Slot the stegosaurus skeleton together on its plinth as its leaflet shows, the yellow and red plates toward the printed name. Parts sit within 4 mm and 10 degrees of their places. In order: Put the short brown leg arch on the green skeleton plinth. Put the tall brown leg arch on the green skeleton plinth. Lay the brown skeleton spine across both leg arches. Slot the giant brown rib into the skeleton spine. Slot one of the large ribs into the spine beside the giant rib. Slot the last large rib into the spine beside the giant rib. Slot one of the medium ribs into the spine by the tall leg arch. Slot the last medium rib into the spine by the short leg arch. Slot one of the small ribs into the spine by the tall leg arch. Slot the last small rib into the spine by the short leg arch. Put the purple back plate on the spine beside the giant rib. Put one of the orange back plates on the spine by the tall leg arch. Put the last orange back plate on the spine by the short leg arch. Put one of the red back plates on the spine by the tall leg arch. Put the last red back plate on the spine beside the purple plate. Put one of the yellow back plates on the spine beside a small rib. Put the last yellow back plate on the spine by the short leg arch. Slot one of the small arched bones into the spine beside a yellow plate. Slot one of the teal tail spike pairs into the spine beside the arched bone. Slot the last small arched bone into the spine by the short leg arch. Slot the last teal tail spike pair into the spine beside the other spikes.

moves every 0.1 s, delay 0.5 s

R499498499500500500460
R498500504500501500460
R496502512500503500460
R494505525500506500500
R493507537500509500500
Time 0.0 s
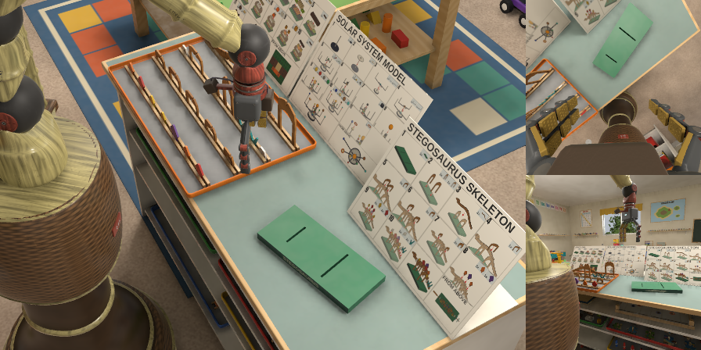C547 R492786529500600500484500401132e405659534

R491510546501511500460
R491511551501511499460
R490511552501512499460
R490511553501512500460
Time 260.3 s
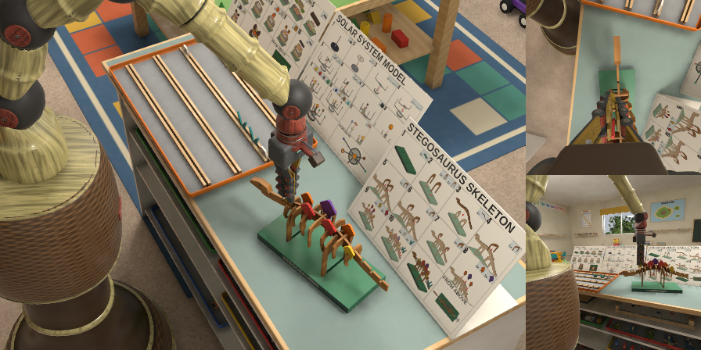C547 R513819526500600500573500569004e436679533

R499502500
hold
hold
hold
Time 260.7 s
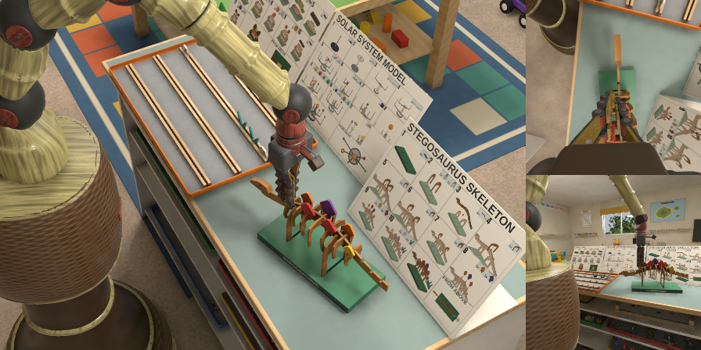C547 R513821526500600500573501569004e437681533

hold
hold
hold
hold
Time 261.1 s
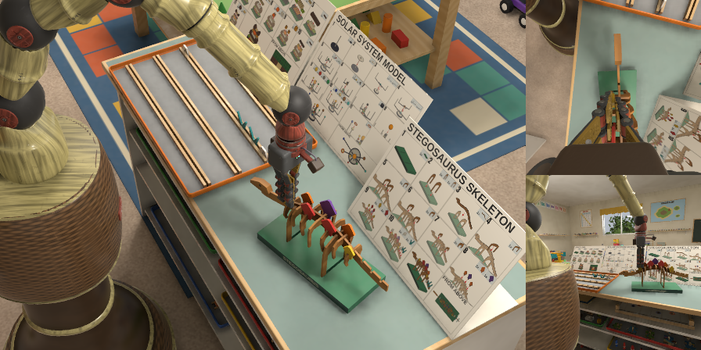C547 R513822526500600500573500569004e437681533

hold
R499500499
R498502499
R498502500
R499501500500500500510
R499499500500500500507
hold
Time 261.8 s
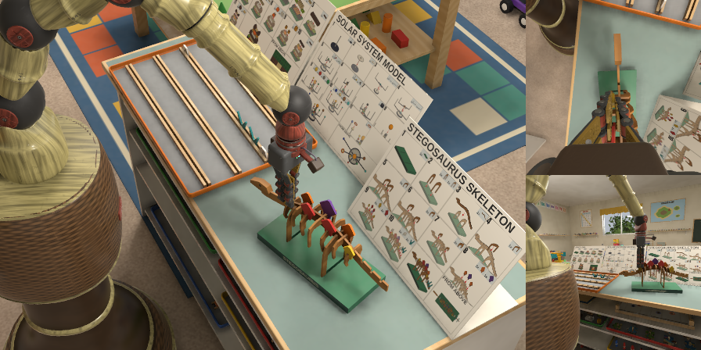C547 R513822526500600500573500569004e437681532

R499498500
hold
hold
hold
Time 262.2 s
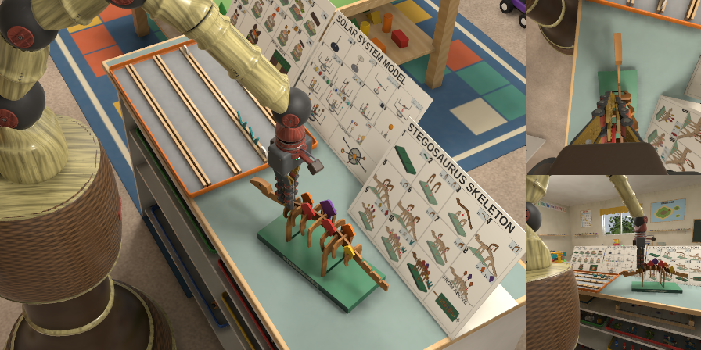C547 R513823526500600500573501569004e438682532

hold
hold
hold
R499490500
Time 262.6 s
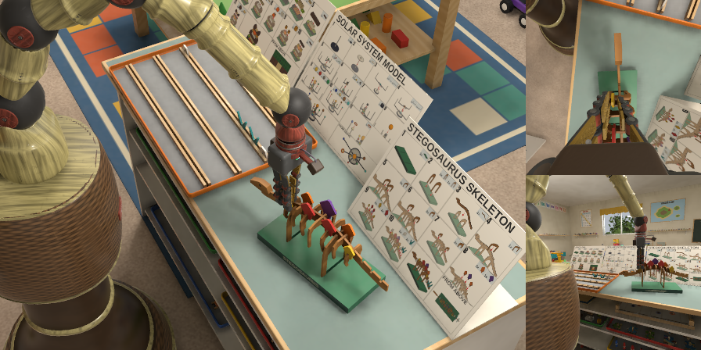C547 R513823526500600500573501569016e438682532

R499480500
R499469502500501499500
R496466505500502500533
R493474515500504500500
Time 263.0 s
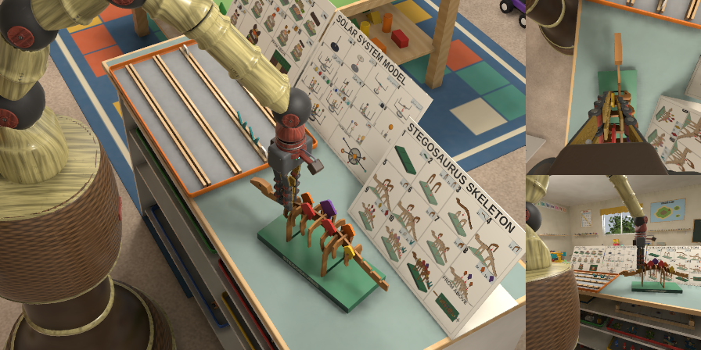C547 R513823526500600500573501569013e438682532

R488488526500508501500
R484499539500512501500
R481505547500514500500
R479507552500516500500
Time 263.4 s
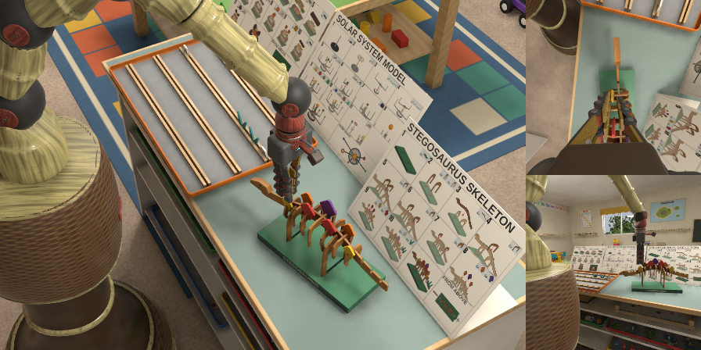C547 R513813527501600500574500568013e432676533

R477507553500516500500
R478507552501516500500
R477508551501517500500
R479508552501517500500
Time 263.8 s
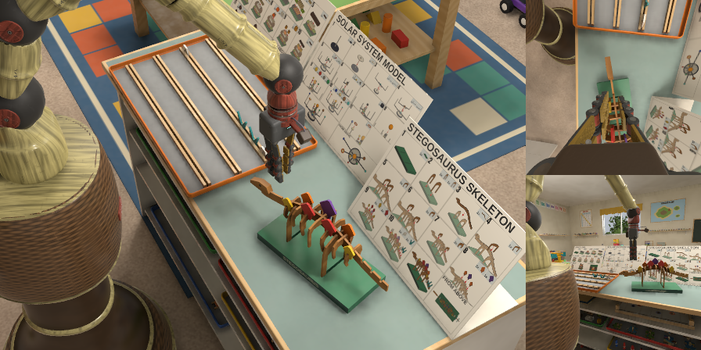C547 R507811542500600499583500555027e428673540

R478507552501516500500
R478508552501516500500
R478507552501516500500
R478508552501517500500
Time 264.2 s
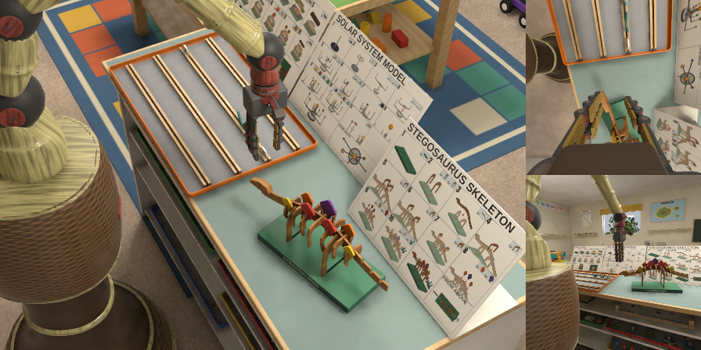C547 R498815564500600499594500534046e424673550

R479507552502517500500
R479508552502516500500
R479507552502516500500
R478508552501516501500
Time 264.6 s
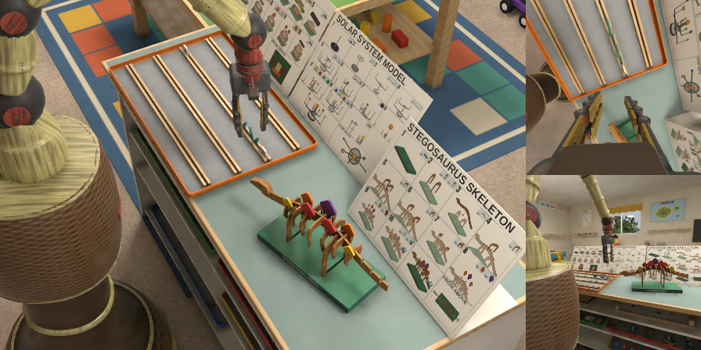C547 R489819587500600498599500510046e422674561

R478507552501516500500
R479508552501516500500
R479507552502517500500
R479508552502517500500
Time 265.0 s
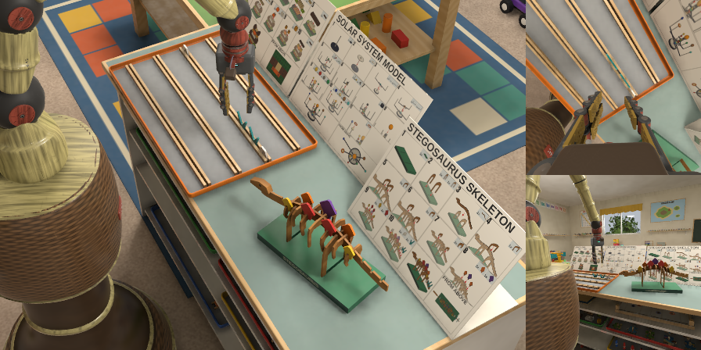C547 R480823609500600499599500486046e420676572

R478507552501516500500
R478508552501516500500
R479508552501516500500
R479508552501516500500
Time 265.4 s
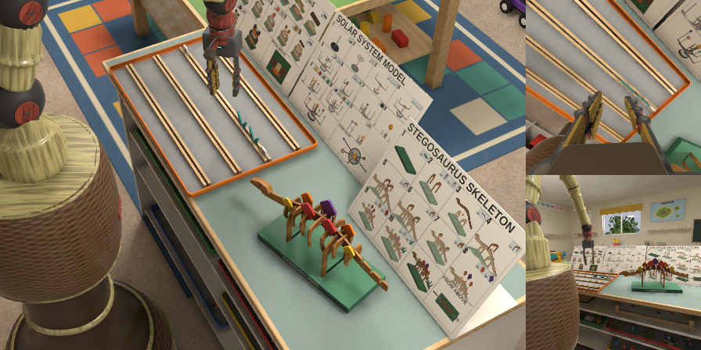C547 R469827634500600499592500460046e418680584

R479507552502517500500
R478507552502517500500
R478507552501516500500
R478507552501516500500
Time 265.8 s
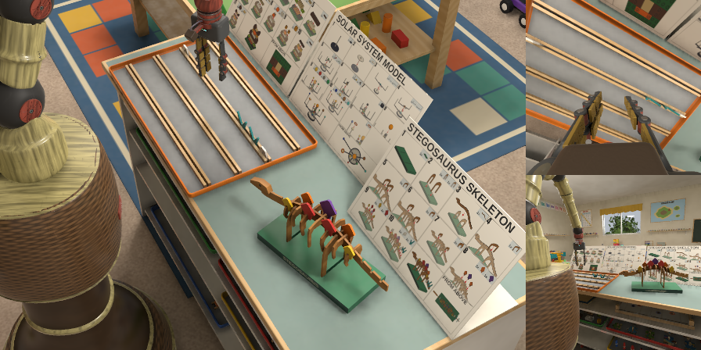C547 R460831656500600499580499439046e415687597

R479508551501516500500
R479508551502516500500
R479508550502516500500
R482511542501514500500
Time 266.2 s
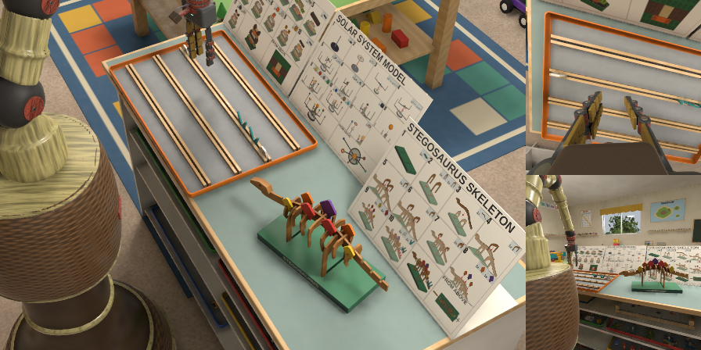C547 R452834676500600499565499424046e411695610

R486514531501510500500
R492516518501506500500
R496514507
R499510501
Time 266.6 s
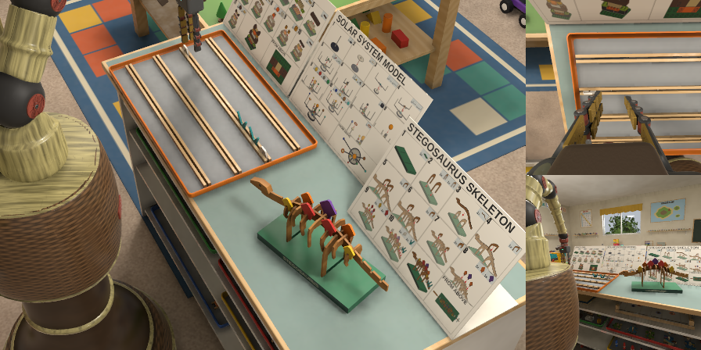C547 R444838698500600500545500411046e407706622

R499506499
hold
R499499499
hold
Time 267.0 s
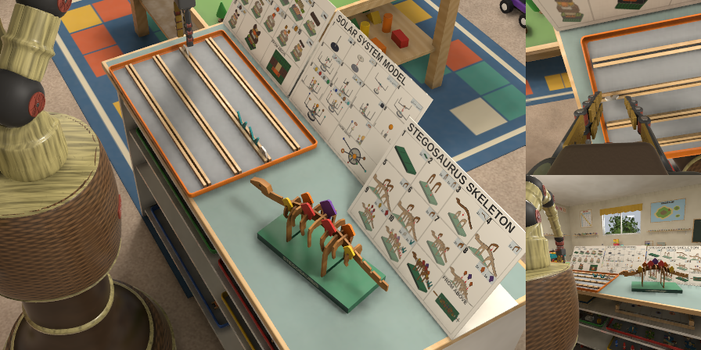C547 R440846707500600499535499407046e406715629

hold
hold
hold
R499498498
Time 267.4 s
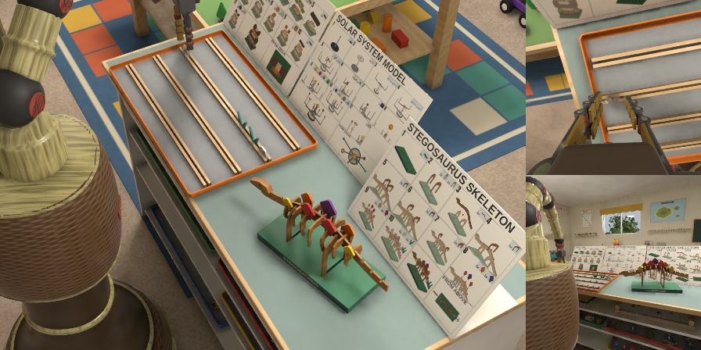C547 R440847707500600500536500407046e406716629

hold
R499498498
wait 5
R499501499
R498505500
R498510500
R499512499
R499510498
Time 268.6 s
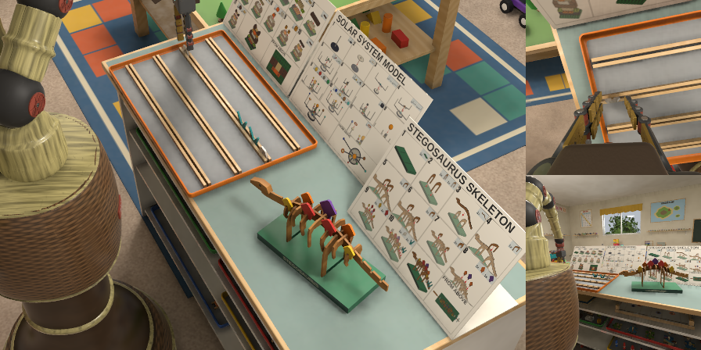C547 R440847707500600500536500407046e406716629

R499506499501500499500
R499502499
hold
hold
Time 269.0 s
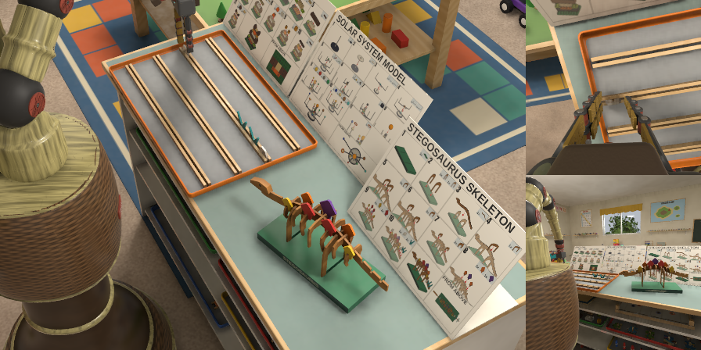C547 R439852707500600500536500407046e406719630

R499498499500500500478
hold
hold
hold
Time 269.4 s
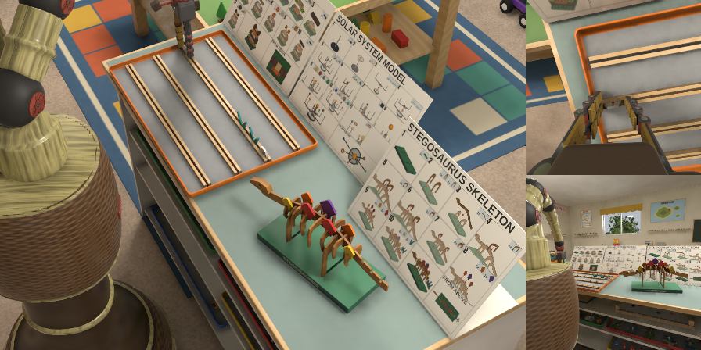C547 R439854707500600500536500407046e406720630

hold
hold
hold
hold
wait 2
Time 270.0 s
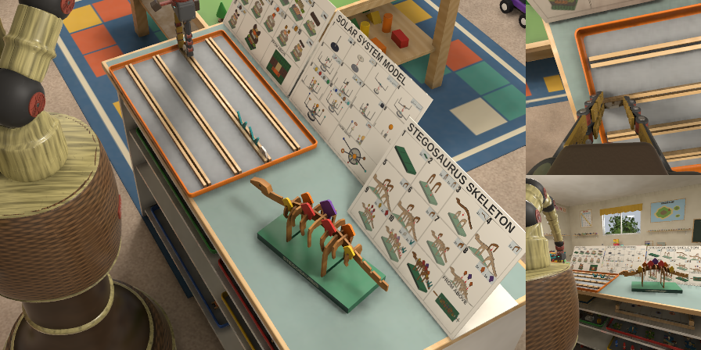C547 R439854707500600500536500407036e406720631

R500489498
R500479498
R502470494500501500500
R505468486500503500500
R512473473500505500500
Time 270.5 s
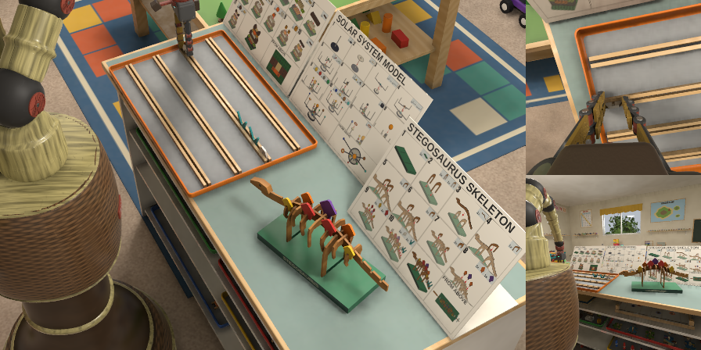C547 R439854707500600500536500407035e406720631

R519480461500506500500
R523485453499507501500
R524486451499508501500
R524487450499509500500
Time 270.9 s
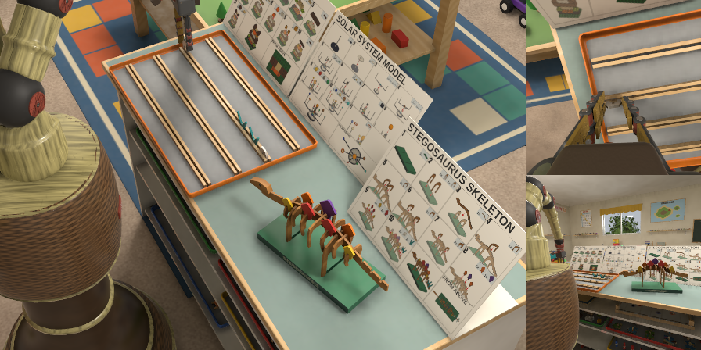C547 R440846706501600501535500406035e406712627

R524487450499509499500
R525486450499509499500
R525486449499508500500
R525486449499508500500
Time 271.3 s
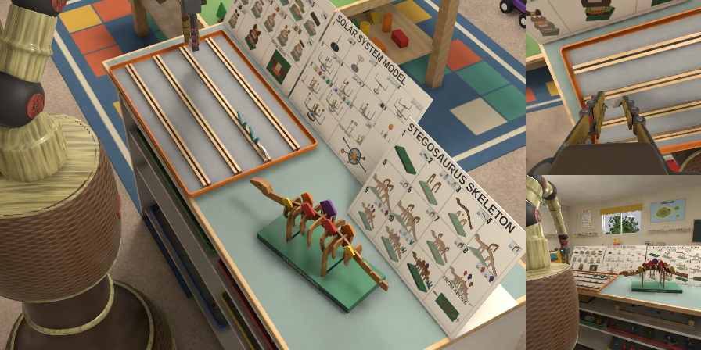C547 R448838689500600501526501403035e410701616

R525486450499508500500
R524487450499509500500
R524487450499509500500
R525487450499508500500
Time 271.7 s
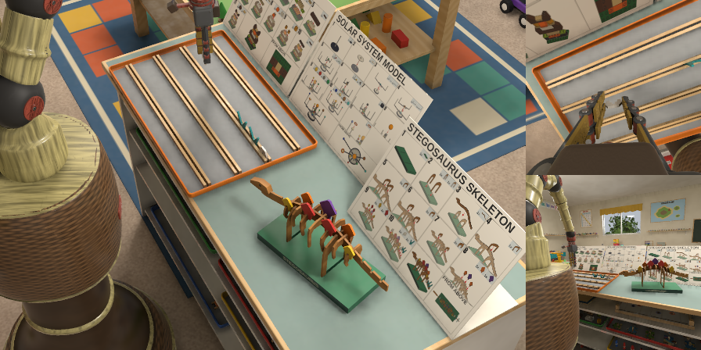C547 R461832666500600501512501401035e415692603

R525486450499508499500
R525487449499509499500
R525487449499509500500
R525487450499508500500
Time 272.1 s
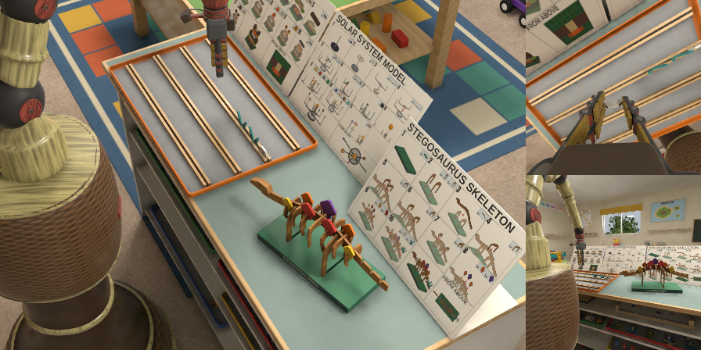C547 R472828645500600501499501400035e419685591

R525486450499508500500
R525487450499508499500
R525487450499508499500
R525487449499509500500
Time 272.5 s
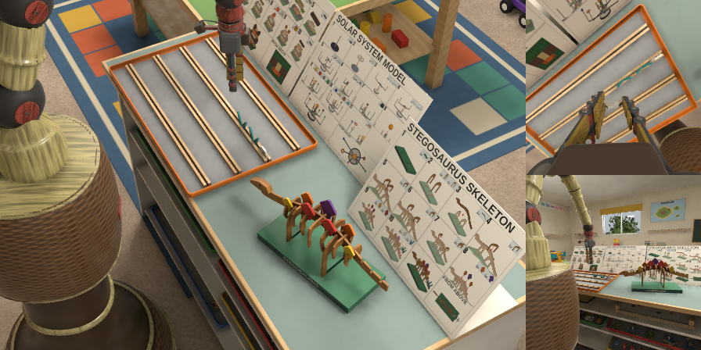C547 R481823627500600501488501401035e422680579

R525486449500509500500
R526486449500508500500
R525487450499508499500
R525487450499509499500
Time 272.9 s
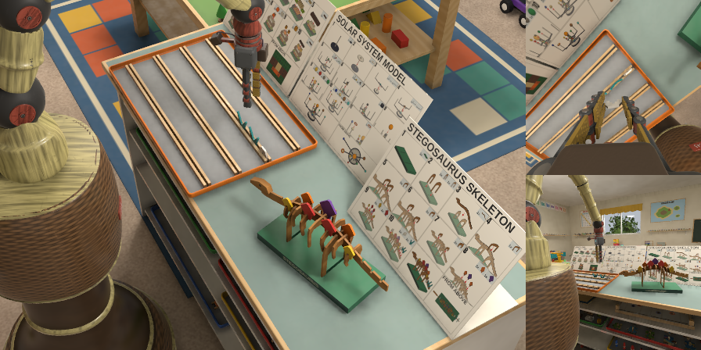C547 R492819606501600501476501403035e425677568

R524487450499508500500
R525487449499508500500
R525488449499509500500
R525487449499509499500
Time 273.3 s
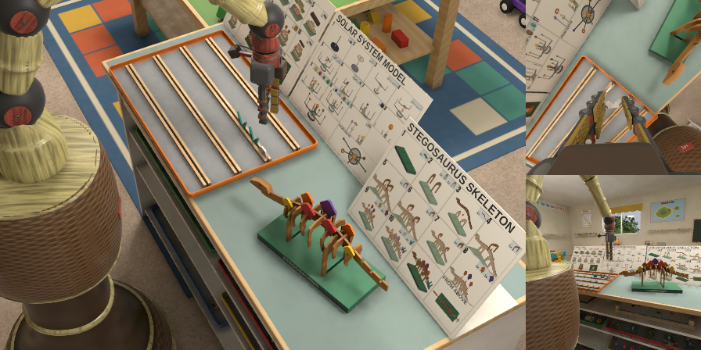C547 R503814585500600501464501407035e428676557

R525487450499508499500
R525487450499508499500
R524488450499508500500
R524487450499508500500
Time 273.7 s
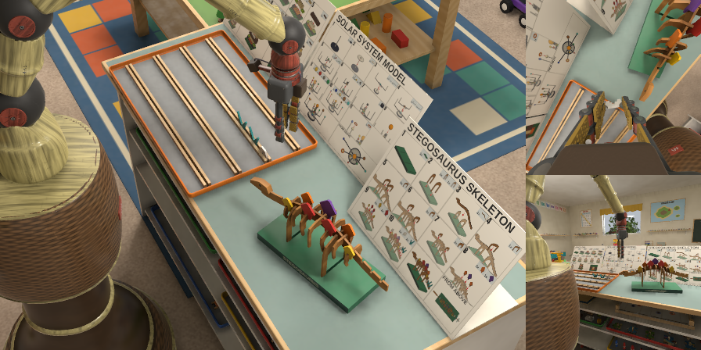C547 R515808561500600501451501413035e432676548

R525487450500509500500
R525489449500509499500
R524492449499509499500
R524499450499508499500
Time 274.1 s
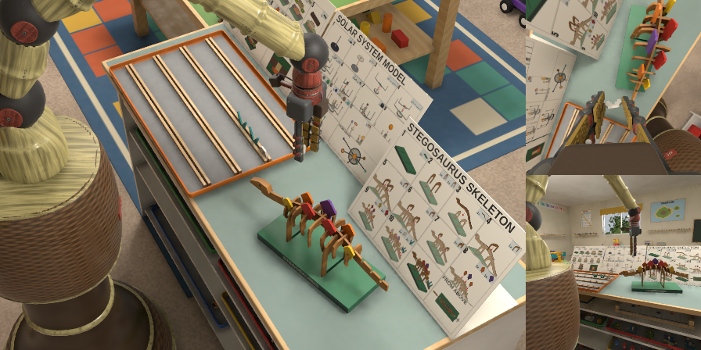C547 R526803540500600501441501419035e437679539

R524506451499508500500
R524514452499508499500
R523519453499508499500
R520522457499507499500
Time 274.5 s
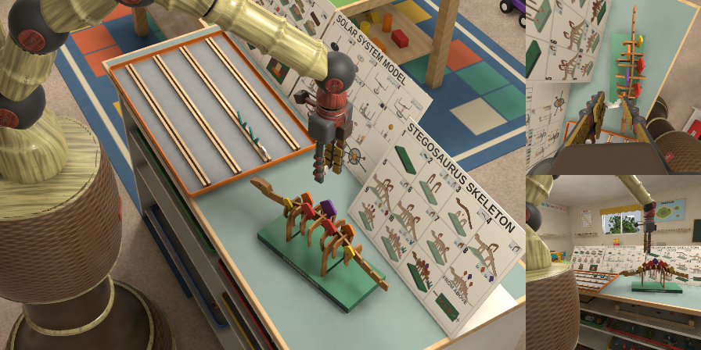C547 R538799519500600501431501428035e444684529

R517526463499507499500
R511531476
R505534489500502499500
R501528498
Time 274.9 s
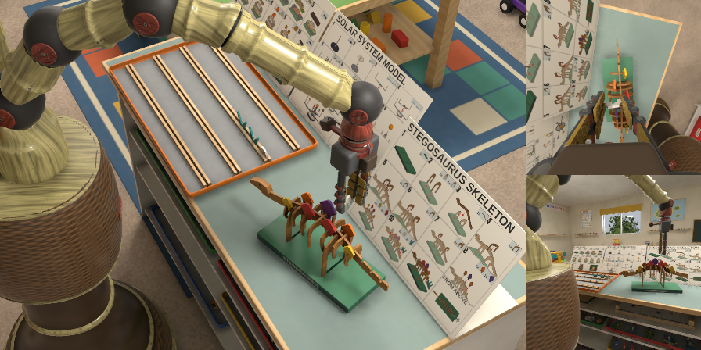C547 R547804501500600500424500435035e453696519

R499520502
R498511502499500499500
R498507502
hold
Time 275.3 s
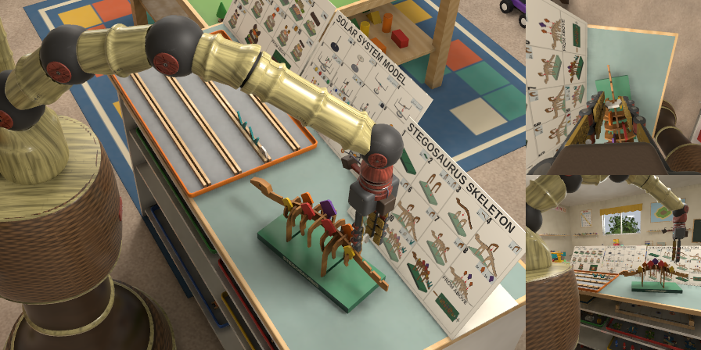C547 R554816487500600500419500441035e460708512

hold
hold
hold
hold
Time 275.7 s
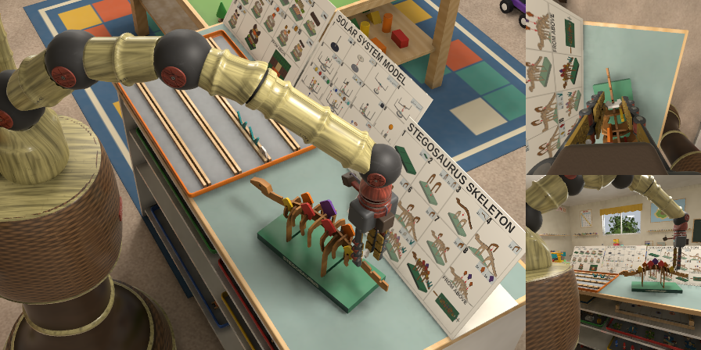C547 R554824487501600500419500442035e461711512

hold
R498498503
hold
hold
R499498501
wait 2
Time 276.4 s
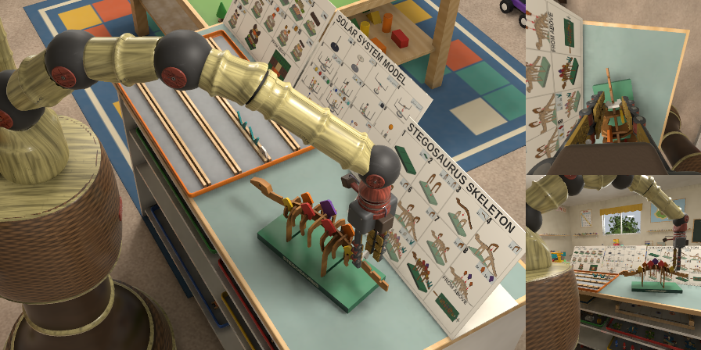C547 R554825487501600500419501442035e461711512

hold
hold
hold
hold
hold
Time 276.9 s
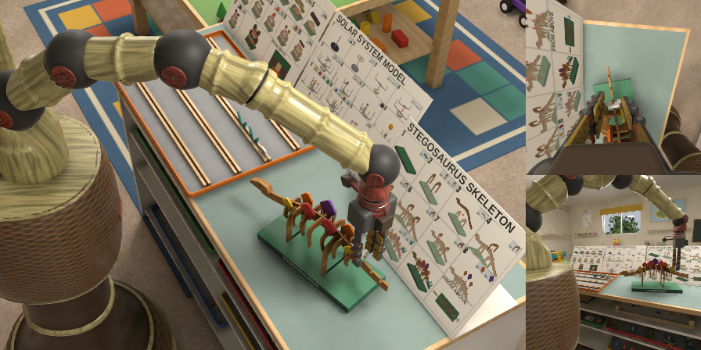C547 R554825487501600500419501442035e461711512

hold
R499500502498499498500
R499501502497499497500
R498503503498499497500
R498504502
R499507501
R499507500
R499505500
R499502501499500500500
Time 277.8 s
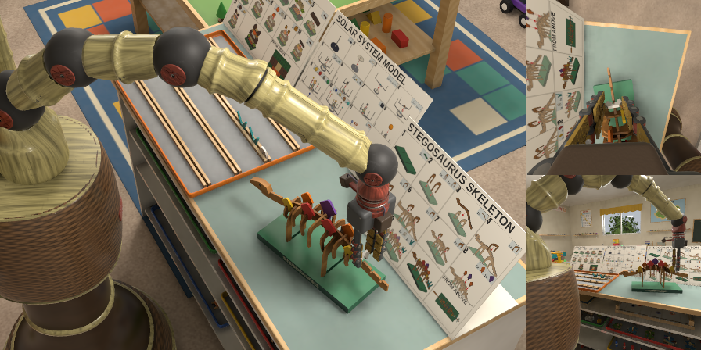C547 R554826488503600497419501441035e460710513

hold
hold
hold
hold
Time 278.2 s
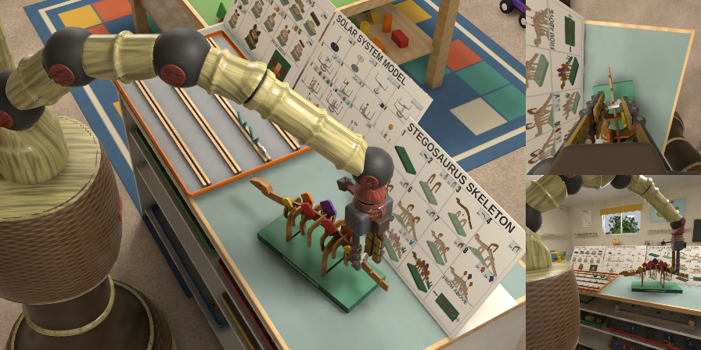C547 R554829488504600497420502441035e461712513

hold
hold
R498500501
R498502501
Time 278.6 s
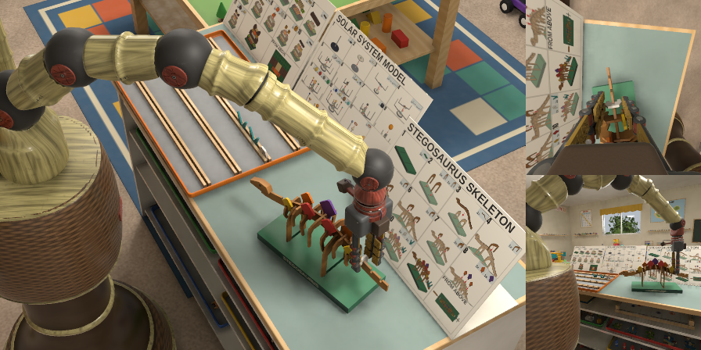C547 R554830488504600497420501441035e461712514

R499503501
R499501501500500500511
hold
hold
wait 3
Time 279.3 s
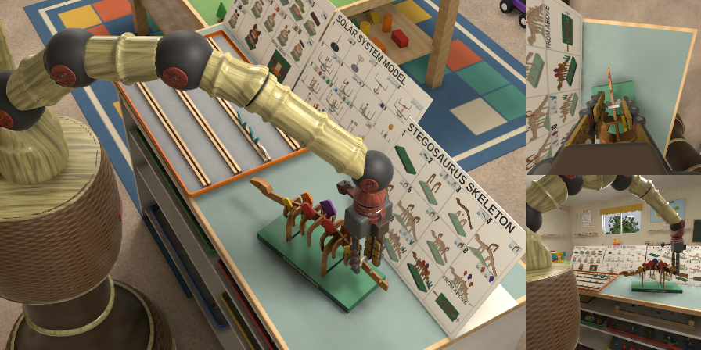C547 R554832488504600497420501441035e462713513

hold
hold
R499490501
R499480501
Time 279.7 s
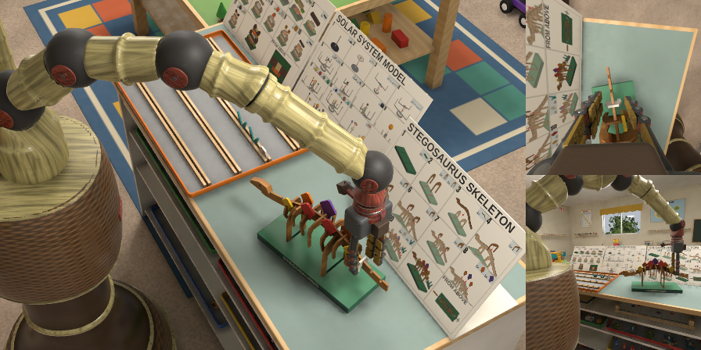C547 R554832488504600497420501441046e462713513

R499465501
R497456504500500500474
R493456513
R487462524500501500500
R481469535
R478472543501502501500
R475478547
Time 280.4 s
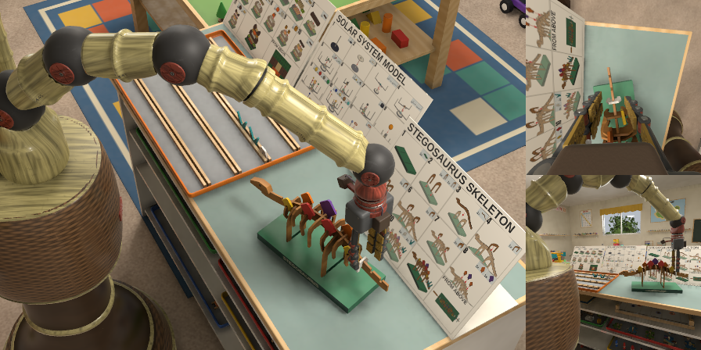C547 R554822488504600497420501441046e459706514

R475483548501501502500
R474491549501502502500
R474499550
R474508549501501501500
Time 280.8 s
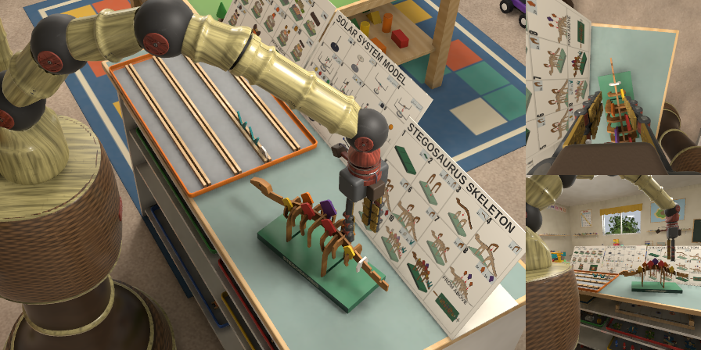C547 R547806502505600497419502442037e450692522

R474513548501501501500
R475516547501502501500
R475516547
R474516547501502501500
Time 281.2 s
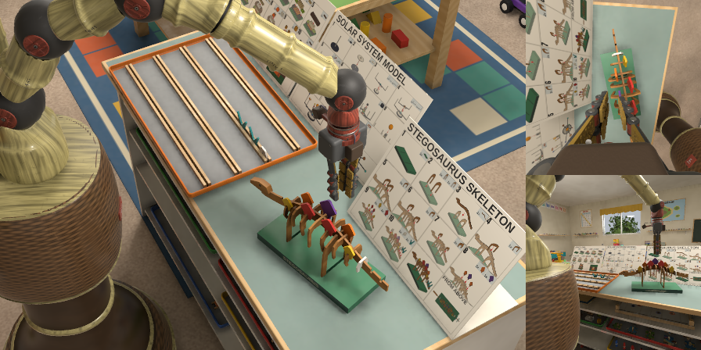C547 R538802519503600497417501444020e442683532

R474516547
R475516547501501500500
R475516546502501500500
R475516546502502501500
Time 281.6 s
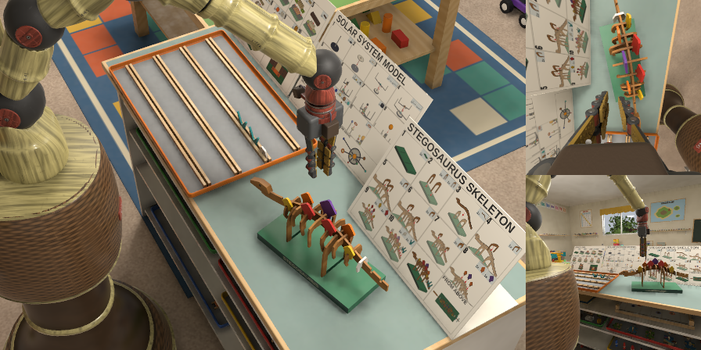C547 R526809542502600497416501446020e438681541

R475516546
R475516546501501500500
R475516546501502500500
R474516546
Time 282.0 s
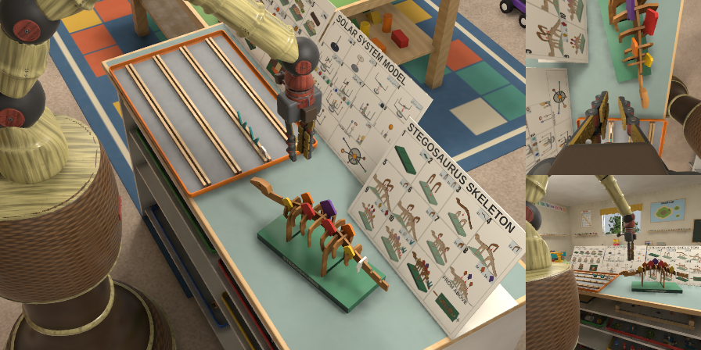C547 R517816560502600498415501447020e435680550

R475516546502501501500
R475516546502501501500
R476517544502502500500
R479520538
